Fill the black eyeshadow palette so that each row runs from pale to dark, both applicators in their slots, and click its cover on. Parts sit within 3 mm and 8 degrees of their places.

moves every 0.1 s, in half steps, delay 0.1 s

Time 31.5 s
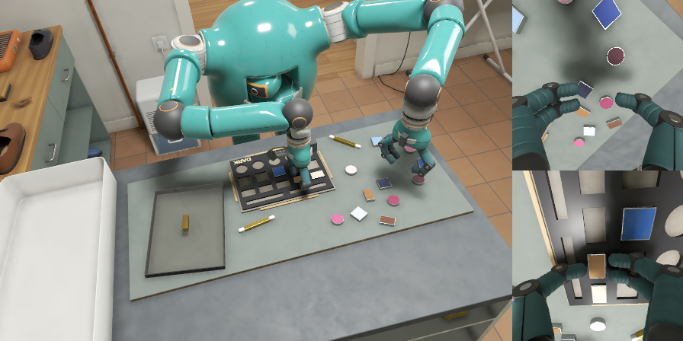C547 R513710435501600498478502598026t500478629i512521630m488521630e438654439 L577698427500600500567500426043t500530630i512471630m488471630e606630494

R495464497500498500500 L466508474e473504473
R482448491 L462512474
R463436484500496500500 L461510471
R432448470500496500500 L461510471
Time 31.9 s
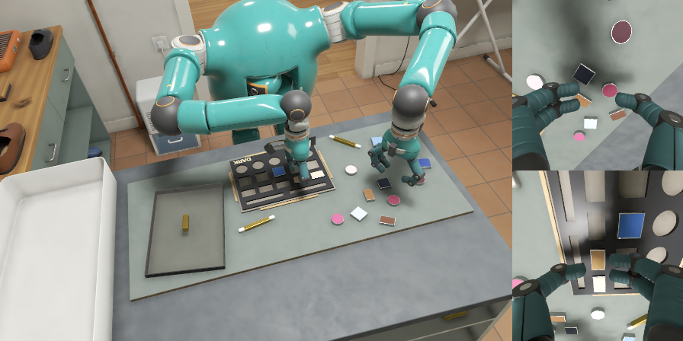C547 R510701434501600498477502597028t500477629i512521630m488522630e434649440 L569700421500600500567500426043t500530630i512471630m488471630e599632487

R408466460500496500500 L461510471
R393486454502494501500 L459512470
R392496451502494501500 L461512471
R394500452499494502500 L463512472
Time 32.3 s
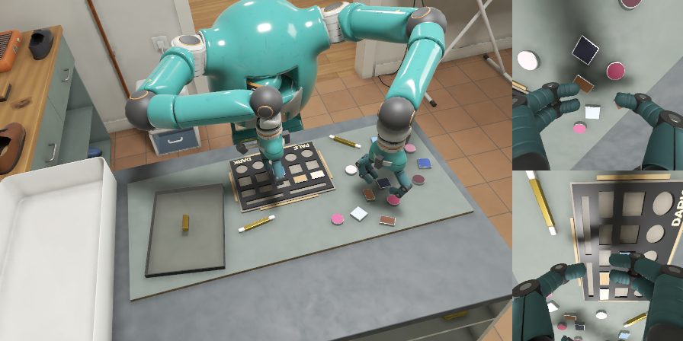C547 R490694425501600499473501596028t500477629i512521630m488522630e415648443 L561702414500600500567500426043t500530630i512471630m488471630e591634481

R394500452499496502500 L464512473
R391500453500496500500 L466514474
R390502452500494500500 L467516476
R392500451499494502500e442494533 L472516479502500501500
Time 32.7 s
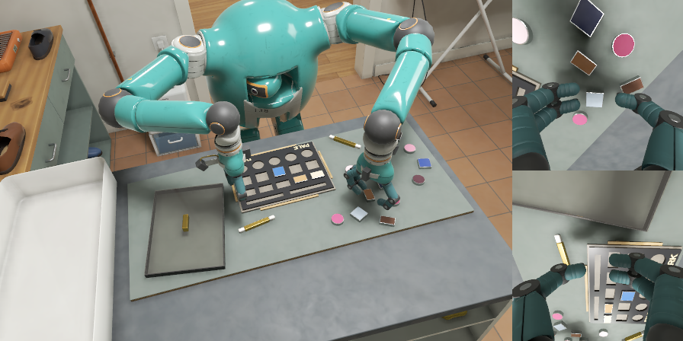C547 R467694414501600499469502595028t500477629i512521630m488522630e399648450 L553705408500600500567500426043t500530630i512471630m488471630e583638475

R394500452499496502500e453494530 L478516482
R394500452499496502500e459496528 L482516486
R397502456500494500500e464500526 L487518491
R408500460500494500500e470498523 L492516494
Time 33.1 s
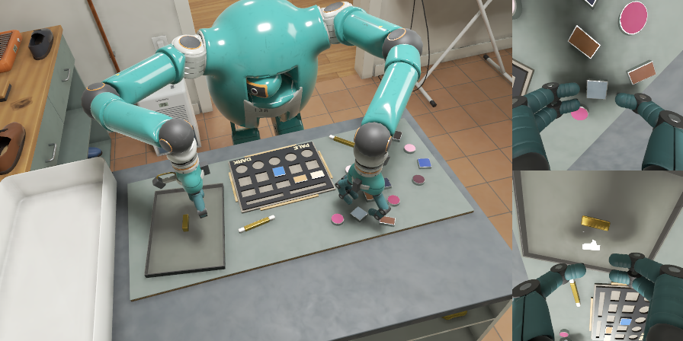C547 R443694404500600499466501594028t500477629i512521630m488522630e389647456 L549709405500600501567501426043t500530630i512471630m488471630e578641472

R424500468499496502500 L496516498
R447500475499498502500 L501512498
R467498485 L501504498
R483500494
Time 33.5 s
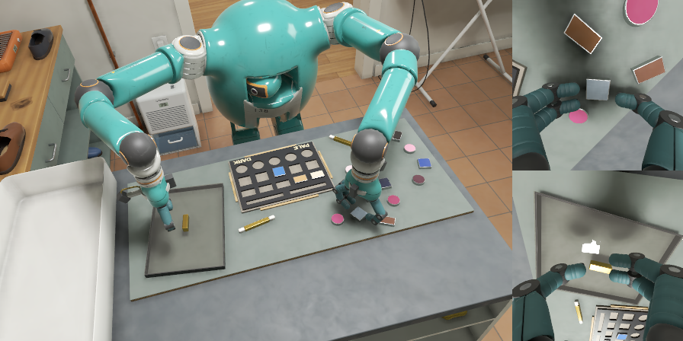C547 R429694397500600499463501593028t500477629i512521630m488522630e386647458 L548711404500600500567501426043t500530630i512471630m488471630e577643472

R495500497
hold
hold
hold
